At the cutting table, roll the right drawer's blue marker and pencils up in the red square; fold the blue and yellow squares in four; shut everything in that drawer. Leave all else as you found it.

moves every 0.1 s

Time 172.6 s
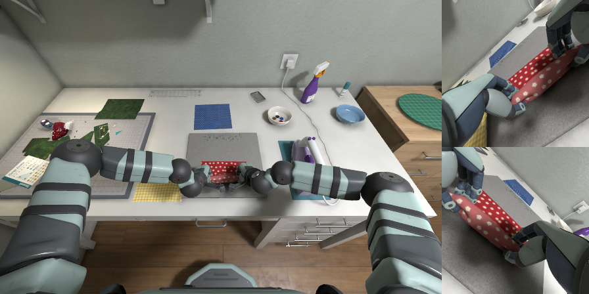C552 R515667337481598504495495600011t513526603i517549604m503550605r489548603e591597290 L485666337518598507505506400008t513471603i517451604m503451604r489452603e421582303 E500552

Ri500493498r500497499 Lt500498500i500501500
Rt501513496i500491497m500494498r500496499
Li500503500m500502500
Rt501513496r501496499 Lt500496499i500503499
Lm500503500
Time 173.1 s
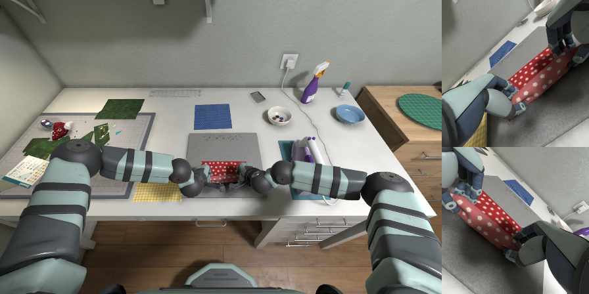C552 R515666337480598504495495600007t514528603i518548604m503547604r489545602e591597291 L485666337518598507505506400009t514473604i517450605m503452605r489453602e421582303 E500552

Rr501497499 Lt499494499i500503499
Lt499495499
Rt501512497i499492498m501496499
hold
Li500503499
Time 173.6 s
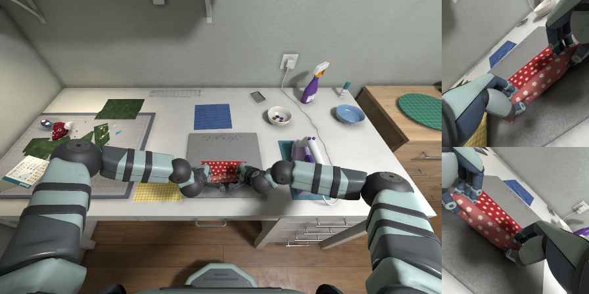C552 R515666337480598504495495600006t514529603i517548605m503547604r490545602e591597291 L485666337518598507505506400008t514472604i517451605m503452605r489453602e421582303 E500552

Rt501513496i500490497m500495498 Lm501503499
Lt500494498i500504499
L499501499t500493498
R500501499 Lt500492498i500504499
Rm500495498 Lt500491498i500504499m500503499
